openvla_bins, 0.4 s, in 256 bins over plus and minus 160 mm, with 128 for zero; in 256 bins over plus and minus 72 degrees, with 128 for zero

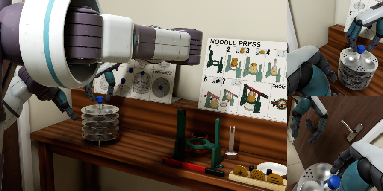R -181 5 1748, -1 97 25, -100 0 -5, 38, tips 21 29 153, 34 87 154, 9 87 155. L -277 70 1603, 53 76 38, 33 23 -92, 18, tips 21 -31 153, 23 -85 155, 9 -54 92. Base. Camera 625, 1 -97 -24

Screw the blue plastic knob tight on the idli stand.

128 128 128 129 68 114 82 128 128 128 128 128 128 128 128 128 128 128 128 128 128 128 38 128 128 128 128 128 128 128 128 128 128 128 128
